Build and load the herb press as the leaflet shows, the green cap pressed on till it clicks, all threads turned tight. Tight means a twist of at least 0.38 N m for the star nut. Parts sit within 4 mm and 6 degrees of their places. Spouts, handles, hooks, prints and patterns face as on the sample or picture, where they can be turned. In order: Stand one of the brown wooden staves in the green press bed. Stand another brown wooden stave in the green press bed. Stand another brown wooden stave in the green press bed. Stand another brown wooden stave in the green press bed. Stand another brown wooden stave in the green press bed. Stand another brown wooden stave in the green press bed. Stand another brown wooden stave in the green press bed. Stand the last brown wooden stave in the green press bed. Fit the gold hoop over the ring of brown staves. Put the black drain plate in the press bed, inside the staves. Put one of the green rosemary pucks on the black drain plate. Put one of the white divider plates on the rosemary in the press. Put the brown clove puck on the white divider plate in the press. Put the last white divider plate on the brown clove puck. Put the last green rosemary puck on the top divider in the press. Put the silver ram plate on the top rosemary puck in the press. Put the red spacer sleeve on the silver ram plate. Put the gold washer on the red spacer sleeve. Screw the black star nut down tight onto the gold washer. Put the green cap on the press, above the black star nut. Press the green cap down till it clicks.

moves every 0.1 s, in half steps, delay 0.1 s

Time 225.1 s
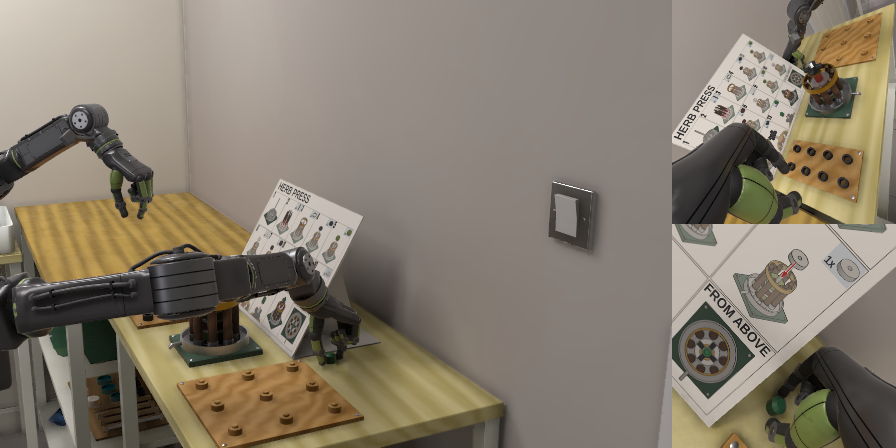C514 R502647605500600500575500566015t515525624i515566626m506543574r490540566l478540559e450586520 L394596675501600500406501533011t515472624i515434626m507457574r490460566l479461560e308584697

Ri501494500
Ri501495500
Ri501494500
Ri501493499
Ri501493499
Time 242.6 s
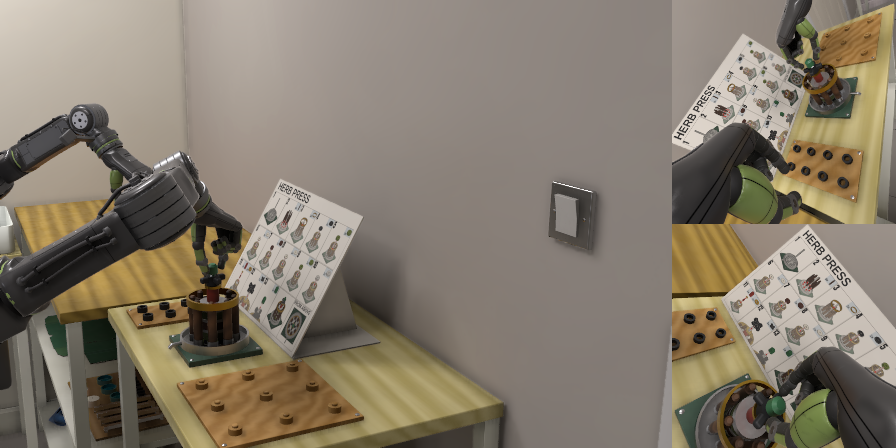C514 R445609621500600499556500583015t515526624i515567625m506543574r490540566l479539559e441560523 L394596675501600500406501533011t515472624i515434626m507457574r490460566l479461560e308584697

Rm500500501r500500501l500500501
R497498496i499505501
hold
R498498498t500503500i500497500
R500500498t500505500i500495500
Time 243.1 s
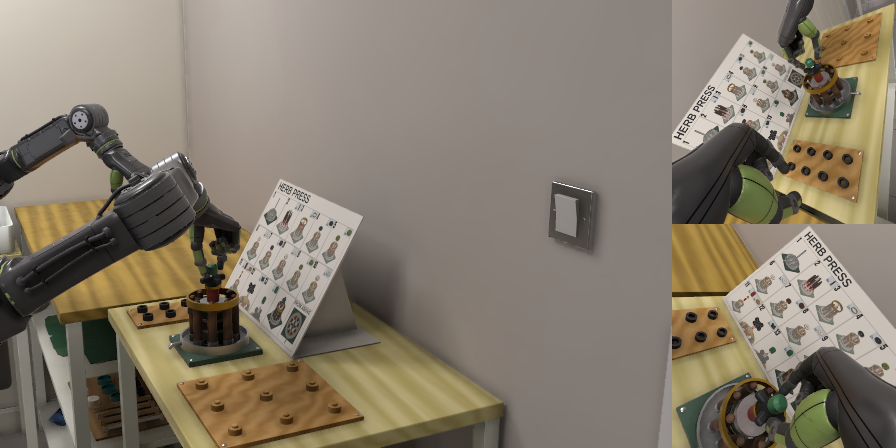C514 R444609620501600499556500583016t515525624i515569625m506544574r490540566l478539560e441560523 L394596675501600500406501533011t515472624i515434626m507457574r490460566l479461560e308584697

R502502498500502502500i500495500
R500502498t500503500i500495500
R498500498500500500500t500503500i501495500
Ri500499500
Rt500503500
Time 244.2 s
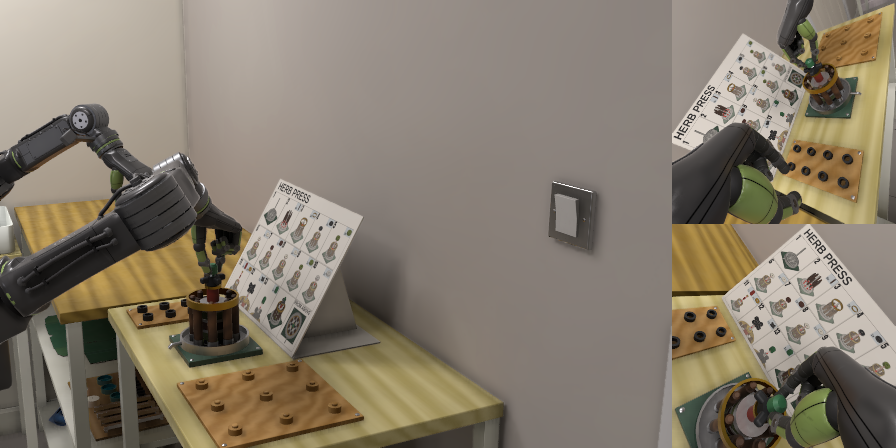C514 R445609621501600499556500583005t515532624i517561625m507544571r490540563l479539556e441560523 L394596675501600500406501533011t515472624i515434626m507457574r490460566l479461560e308584697

Rm500500497r500500497l500500498
Rt502518493m500500497r500501497l500500498
Rt501516495i502483494r500500498
R496496497500500500500t501507498i501493498m499500500r500500501l501500500
Rt500499500i500501500m500500502l500500501
Rt500497500i500502500
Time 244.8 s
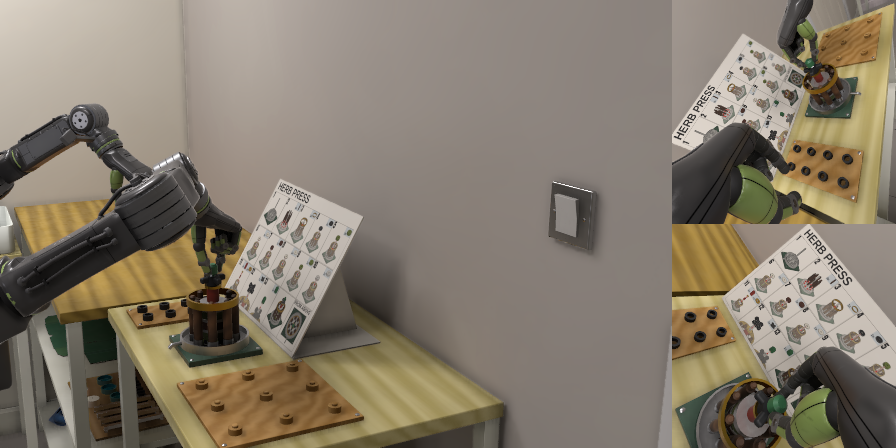C514 R444609621501600499556501583005t515532624i515561626m506544566r490540559l479539553e441560523 L394596675501600500406501533011t515472624i515434626m507457574r490460566l479461560e308584697

Rt500495500i500504500l500500501
R500496498500498500500t500486500i500514499m500500502r500500502l500500502
Rt500487500i500516499m500499503r500501503l501499502
R501490496i500510499m500499504r500501503l501499502
R501480494500502500500t500496500i500503500m500500504r500500503l500500502
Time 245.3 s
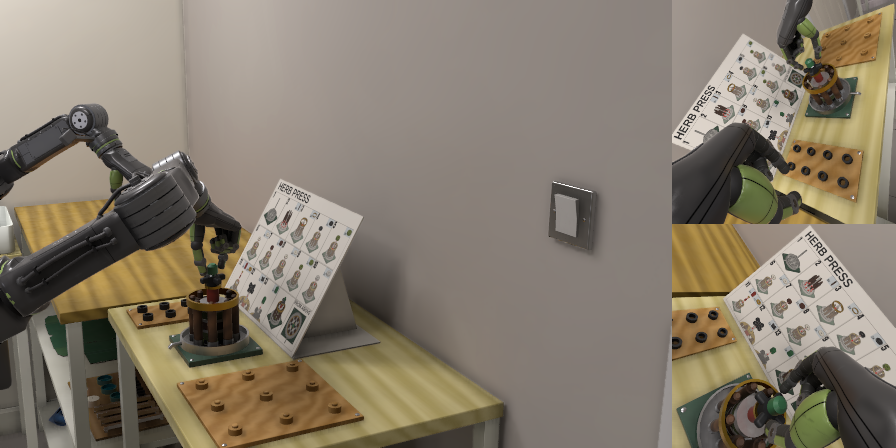C514 R444609621501600499556501583024t515520624i515575625m507543570r490540562l479539556e441560523 L394596675501600500406501533011t515472624i515434626m507457574r490460566l479461560e308584697

R507478477l500500502
R514482453500504500500r500500502
R523492428l500500502e497508433
R530502411500504500500
R533508403500506500500
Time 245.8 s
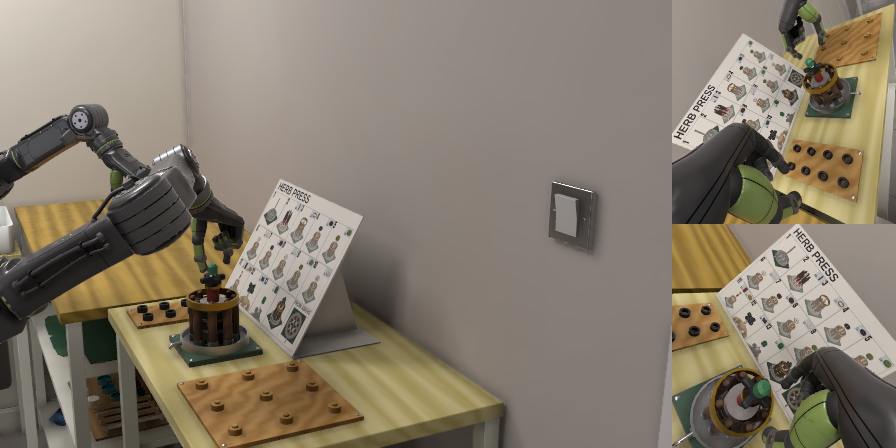C514 R447605612501600499557501582030t515516624i515578625m507543574r490540565l479538559e440560515 L394596675501600500406501533011t515472624i515434626m507457574r490460566l479461560e308584697

R533508403
R533508403500504500500
R533508405500504500500e479536417
R532508411500504500500
R526506423498504500500
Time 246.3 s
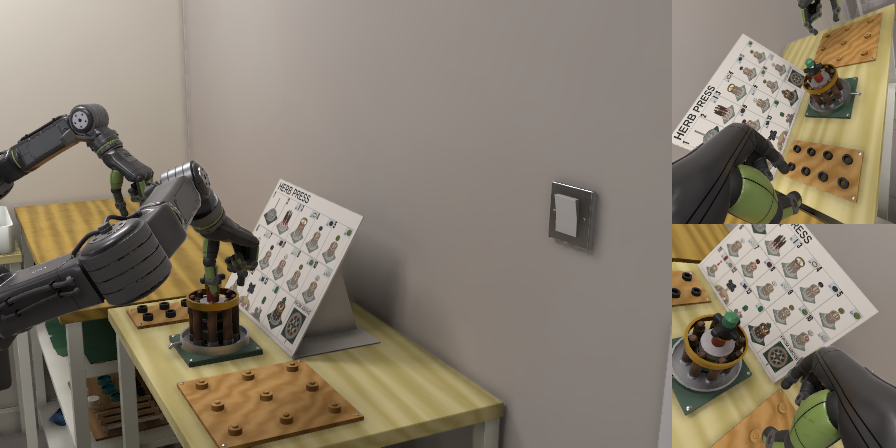C514 R457607587501600499561500579030t515516624i515578625m507543574r490540566l478539560e437570491 L394596675501600500406501533011t515472624i515434626m507457574r490460566l479461560e308584697

R520504442498504500500
R511500463
R504500482
hold
hold
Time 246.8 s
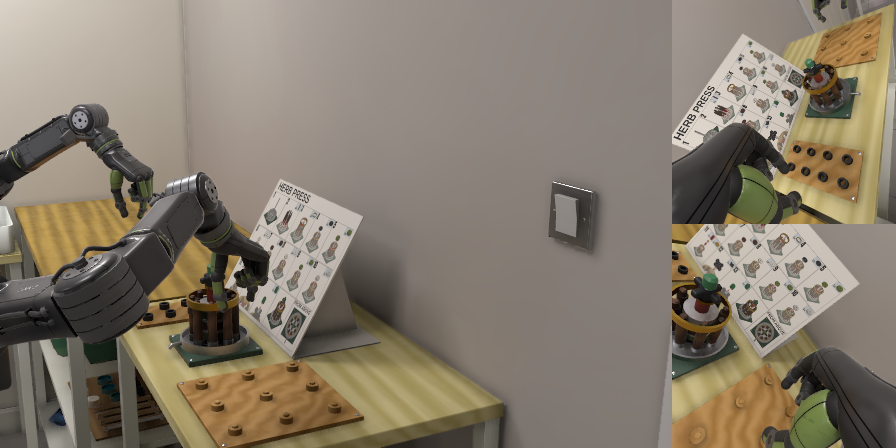C514 R462609573501600499563500578030t515516624i515578625m507543574r490540566l478539560e433577480 L394596675501600500406501533011t515472624i515434626m507457574r490460566l479461560e308584697

hold
hold
hold
hold
hold
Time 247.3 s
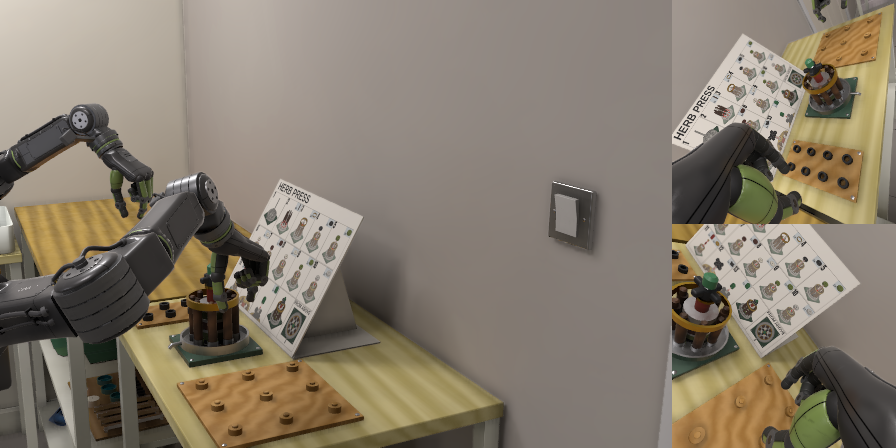C514 R462609573501600499563501578030t515516624i515578625m507543574r490540566l478539560e433577481 L394596675501600500406501533011t515472624i515434626m507457574r490460566l479461560e308584697

hold
hold
R498498500
hold
hold
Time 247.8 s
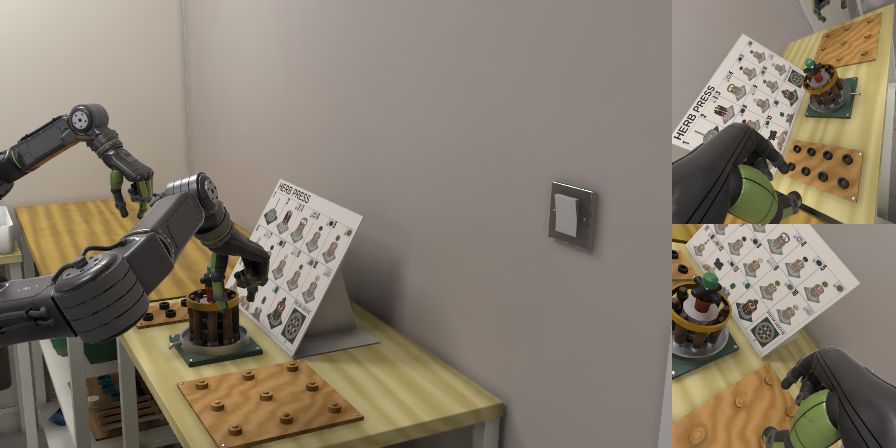C514 R462609573501600499563501578030t515516624i515578625m507543574r490540566l478539560e433577481 L394596675501600500406501533011t515472624i515434626m507457574r490460566l479461560e308584697

done
